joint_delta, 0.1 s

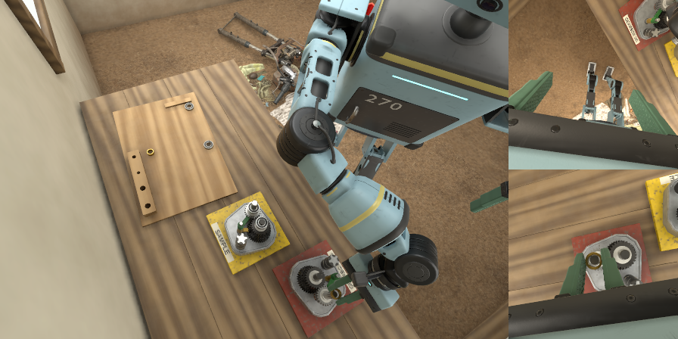R joints 107 1 -100 70 -116 91 113, 592 -26 944, 37 -33 -87, -66 -75 0, 23. L joints 120 40 -67 113 110 -114 79, 394 177 1181, 0 0 -100, 0 -100 0, 110. Torso joints 460. Base. Camera 724 -252 1624, -47 -9 -88, -34 93 9

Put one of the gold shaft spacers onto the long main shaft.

R493499496497494494503477 B500500500
